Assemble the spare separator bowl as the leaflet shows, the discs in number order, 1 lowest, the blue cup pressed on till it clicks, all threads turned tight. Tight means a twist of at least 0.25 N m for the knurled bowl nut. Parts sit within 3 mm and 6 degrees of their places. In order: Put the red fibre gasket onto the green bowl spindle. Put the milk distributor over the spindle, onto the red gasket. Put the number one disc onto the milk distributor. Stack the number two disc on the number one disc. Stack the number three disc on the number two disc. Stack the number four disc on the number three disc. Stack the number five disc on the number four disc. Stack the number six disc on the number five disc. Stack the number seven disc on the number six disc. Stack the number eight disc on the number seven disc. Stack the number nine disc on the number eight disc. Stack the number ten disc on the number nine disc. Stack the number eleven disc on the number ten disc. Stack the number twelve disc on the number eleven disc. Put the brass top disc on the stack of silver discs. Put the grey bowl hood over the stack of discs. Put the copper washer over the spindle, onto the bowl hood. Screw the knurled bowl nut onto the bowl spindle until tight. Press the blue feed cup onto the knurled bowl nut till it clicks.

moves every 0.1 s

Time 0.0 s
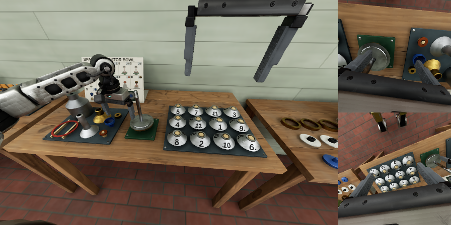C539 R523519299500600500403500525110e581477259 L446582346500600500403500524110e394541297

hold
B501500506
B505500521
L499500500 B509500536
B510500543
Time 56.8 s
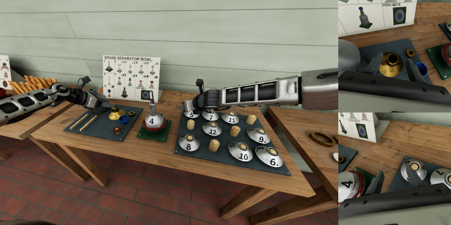C539 R522587370472565571593499537057e581518284 L420588380551565557575499434060e380544278

R531507525e507516499
R523505519e503512500
R514502512501500500500
hold
hold
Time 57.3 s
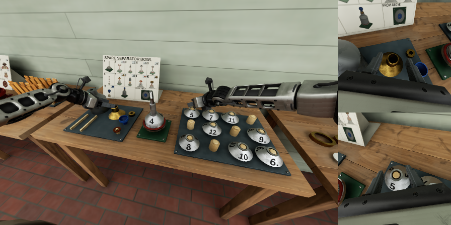C539 R535590380472565571593500537057e583524284 L420588380551565557575499434060e380544278

hold
hold
R498510503500499500500
R497518505
R498520505
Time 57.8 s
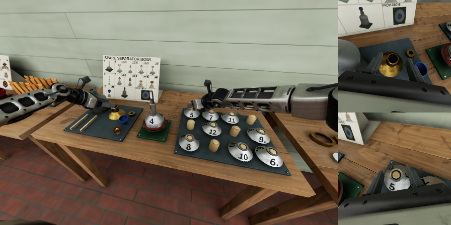C539 R534592381471565571593500537057e582528285 L420588380551565557575499434060e380544278

R499515503
R499508501
R500503500
R500500500
hold
R500500500500500500460
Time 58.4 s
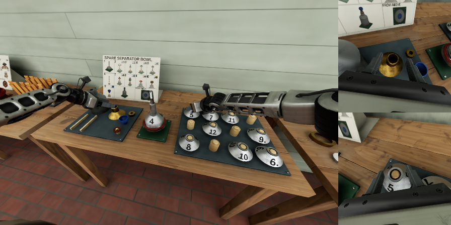C539 R534598382471565571593500537057e580531286 L420588380551565557575499434060e380544278

R500500500500500500460
R500500500500500500460
R500500500500500500490
R500498500500500500490
R500489500500500500490
R499477500
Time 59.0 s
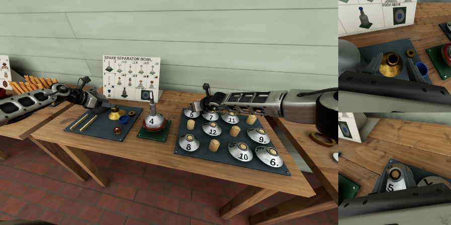C539 R534596382471565571593500537038e581530286 L420588380551565557575499434060e380544278

R495466498
R491460495
R482458490e499469496
R474458486e494466496
R470459484
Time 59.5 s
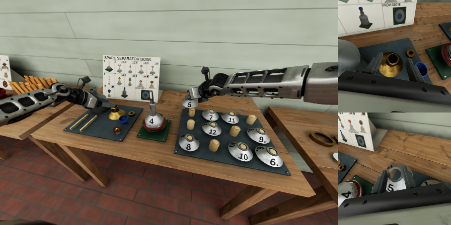C539 R528577379471564571593500538038e581515284 L420588380551565557575499434060e380544278

R470460484
R470460485
R470460485
R470459484
R470460484
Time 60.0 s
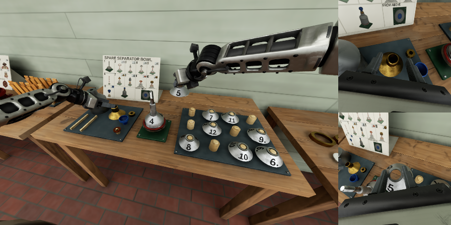C539 R510553370471564571593500537038e576502281 L420589380551565557575499434060e380544278

R467465483e480477494
R463471481
R458481478
R456493477
R461508479
